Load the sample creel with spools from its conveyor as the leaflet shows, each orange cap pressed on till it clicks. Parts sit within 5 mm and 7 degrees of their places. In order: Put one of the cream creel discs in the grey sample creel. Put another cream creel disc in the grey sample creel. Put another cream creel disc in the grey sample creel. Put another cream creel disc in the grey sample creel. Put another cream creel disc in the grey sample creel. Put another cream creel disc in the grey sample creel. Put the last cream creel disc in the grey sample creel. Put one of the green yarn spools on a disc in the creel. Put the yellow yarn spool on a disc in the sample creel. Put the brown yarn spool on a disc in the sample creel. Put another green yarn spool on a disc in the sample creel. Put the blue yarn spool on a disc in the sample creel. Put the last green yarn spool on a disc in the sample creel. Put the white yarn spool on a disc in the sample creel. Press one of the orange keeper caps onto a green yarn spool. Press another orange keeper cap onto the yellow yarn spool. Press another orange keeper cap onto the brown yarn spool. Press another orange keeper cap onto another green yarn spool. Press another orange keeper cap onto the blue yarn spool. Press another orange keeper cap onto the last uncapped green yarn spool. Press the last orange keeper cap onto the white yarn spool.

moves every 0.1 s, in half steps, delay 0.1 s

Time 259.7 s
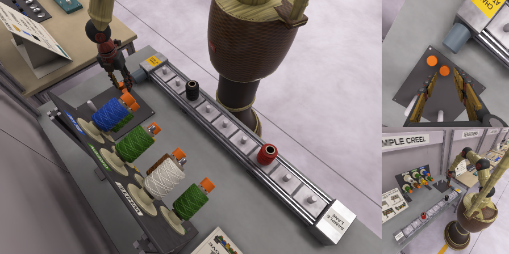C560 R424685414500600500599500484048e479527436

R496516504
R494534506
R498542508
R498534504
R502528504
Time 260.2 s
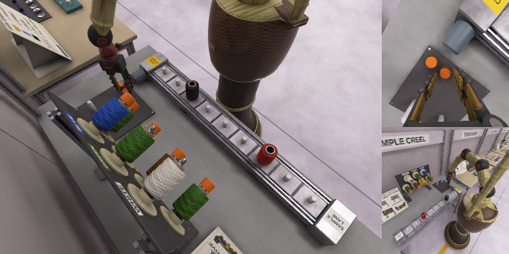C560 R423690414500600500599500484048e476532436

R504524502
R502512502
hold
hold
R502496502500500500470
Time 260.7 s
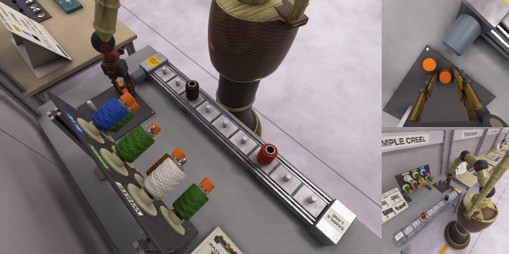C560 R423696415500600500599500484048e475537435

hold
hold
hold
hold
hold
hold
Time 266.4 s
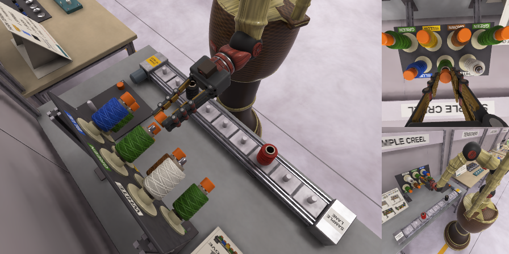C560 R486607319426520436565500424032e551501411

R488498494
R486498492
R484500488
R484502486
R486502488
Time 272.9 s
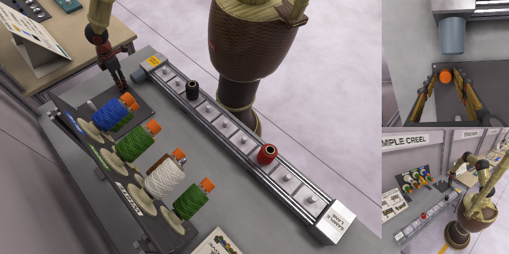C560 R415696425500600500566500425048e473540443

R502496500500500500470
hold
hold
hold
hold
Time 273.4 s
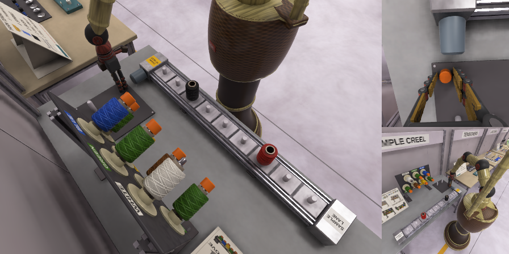C560 R415696425500600500566500425041e473540443

hold
hold
hold
R502494502
R502480502
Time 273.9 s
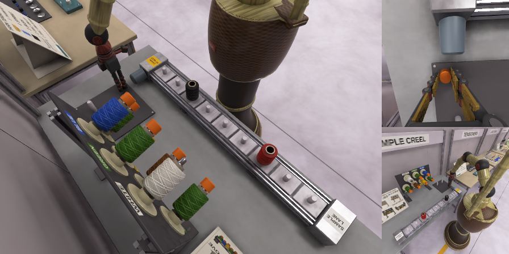C560 R415696425500600500566500425032e473540443

R502464502
R502454502
R502458502
R502472500
hold
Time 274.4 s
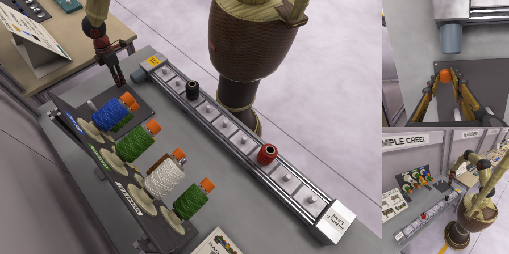C560 R415688425500600499566500425032e475534444

hold
hold
R502496502
hold
hold
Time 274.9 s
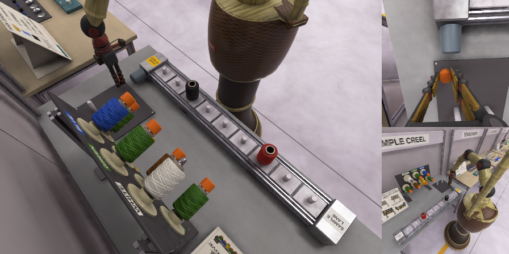C560 R415687425500600500566500425032e475533444

R502494502
hold
hold
hold
R518474488498500506500
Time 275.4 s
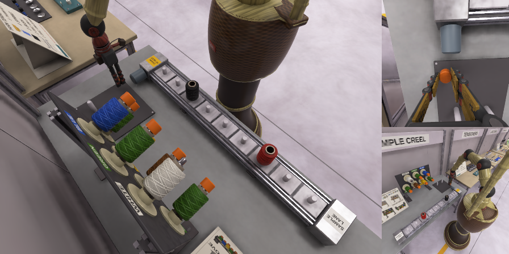C560 R415687425500600500566500425032e475533444

R536452474496500514500
R556434457494498520500
R573436447492494520500
R577440437490492520500
R577444435488492520500
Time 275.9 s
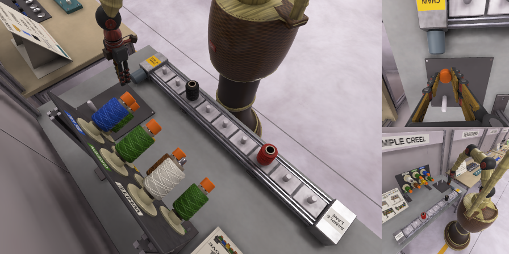C560 R427675416486599495567506426031e487519441

R575446435488492520500
R575446435486492520500
R573446433486490518500
R575448431484488518500
R573446425484488518500
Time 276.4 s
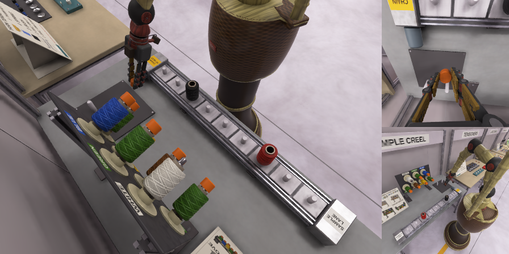C560 R445662399469593482571510430031e505504436

R575448421482488518500
R573446419482488518500
R573450421484490518500
R569448421484492520500
R567448421486492520500
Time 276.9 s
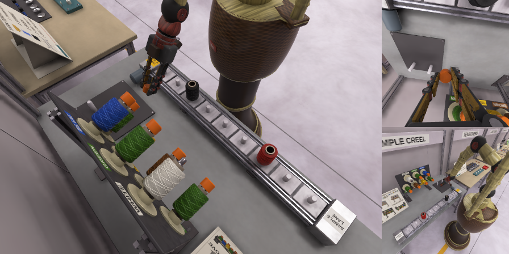C560 R464649379456583466575513435031e524496433

R565448421484494522500
R563446421484496522500
R563448421482496520500
R561446417482496518500
R559446417480498518500
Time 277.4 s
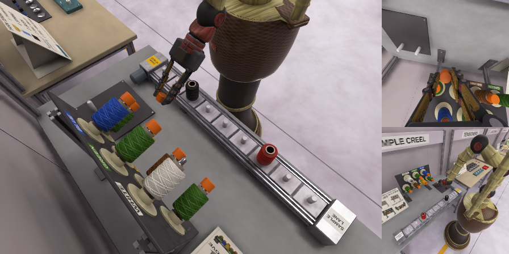C560 R480636358444569454575518436031e539493426

R557446415478498518500
R555448415476500516500
R553448413476500516500
R551446413476502514500
R549446411474502514500
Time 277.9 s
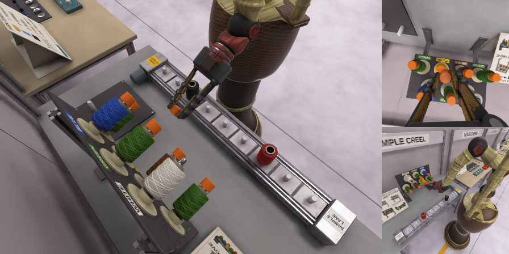C560 R494624336435550443572517432031e551494419

R545446408474502512500
R543448408474504510500
R539446406472504510500
R535446410472506508500
R527454424476504506500
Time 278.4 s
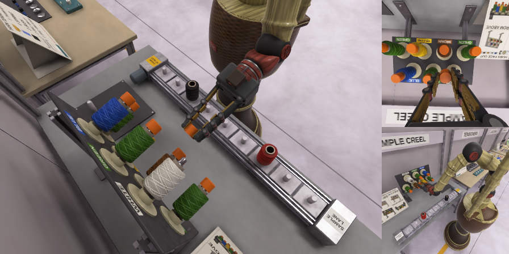C560 R505611311428530437568507427031e560499409

R521464442480504506500
R510480470
hold
hold
hold
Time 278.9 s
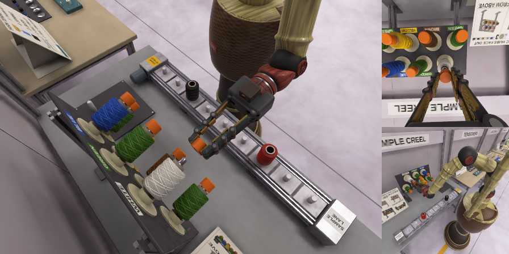C560 R509606300426520436565500424031e563503403

hold
hold
hold
Re500502480
R500496504
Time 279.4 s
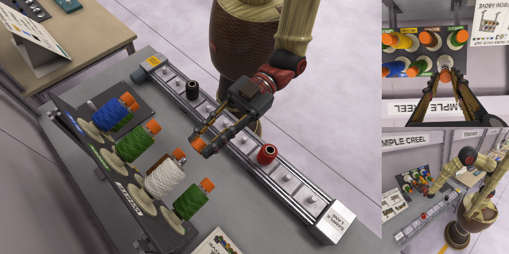C560 R509606301426521436566501425031e563503403

hold
hold
hold
R488500492
R476502482
R472504478
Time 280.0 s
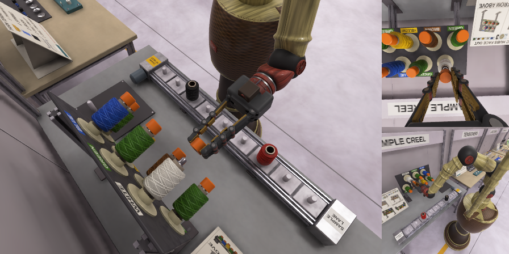C560 R508606300426520436566500424031e563503402

R478502484
R484500490
R488498492
R488498492
R486500490
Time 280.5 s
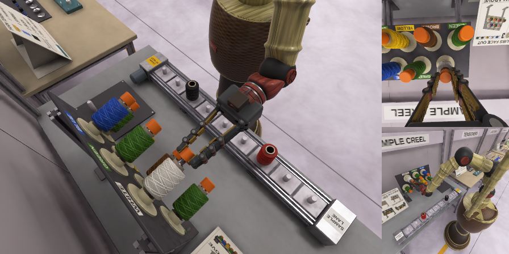C560 R502607295426521436565501424031e559506399

R484500488
R484500488
hold
hold
R498496498
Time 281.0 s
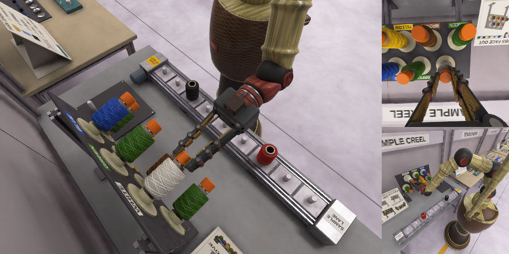C560 R500608294426521436565501424031e558508397

R508494506
R510494508
hold
hold
R508494508498500500516
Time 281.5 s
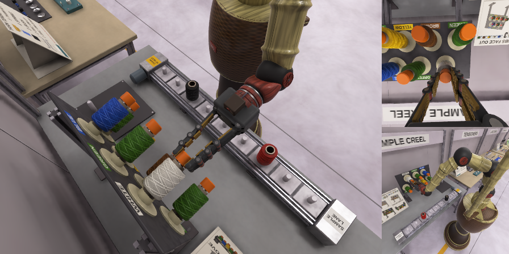C560 R500608294426521436565501424031e559507398

hold
hold
hold
hold
hold
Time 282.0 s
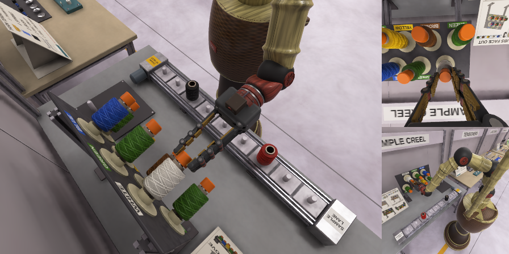C560 R501607294426520436565500424040e559506398

R500496504500500500507
R520490520
R544484542500500500511
R569478563
R579472571500500500513
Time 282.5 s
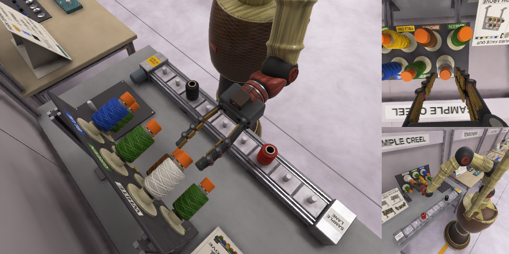C560 R505607298426520436566500424057e561504401

R585472573
R579474571500500500510
R565480561
R550484545
R528490526
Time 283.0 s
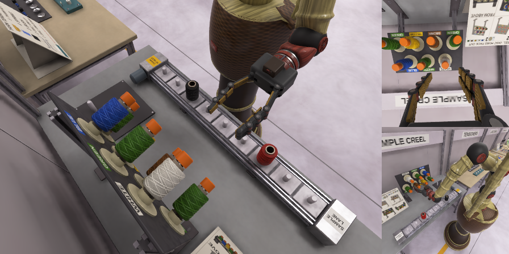C560 R525601315427520435566500425075e571495412

hold
hold
hold
hold
hold
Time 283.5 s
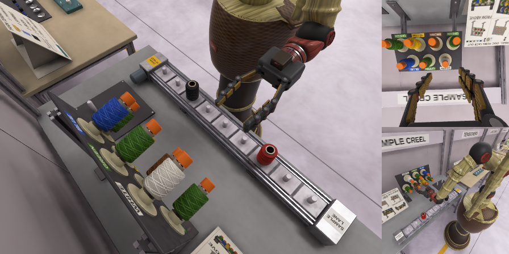C560 R528600318426521436566500425075e573494414

hold
R504494506
hold
hold
hold
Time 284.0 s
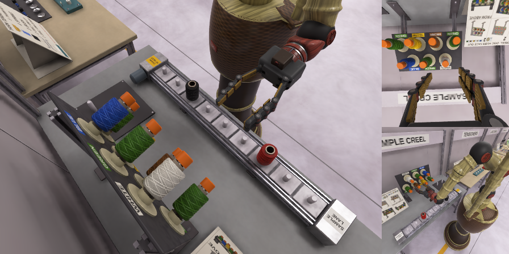C560 R528600318426521436566500425075e573494414

hold
hold
hold
hold
hold
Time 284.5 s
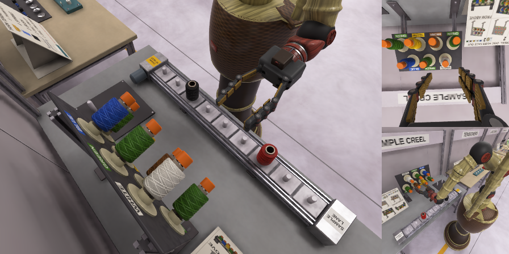C560 R528600318426521436566500425075e573494414

hold
hold
hold
hold
hold
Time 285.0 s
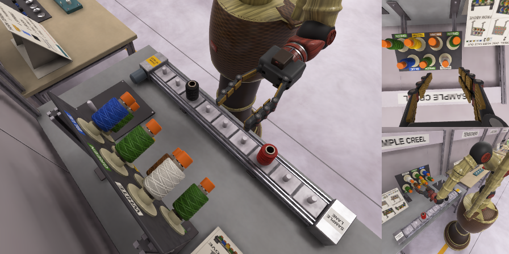C560 R528600318426521436566500425075e573494414

done
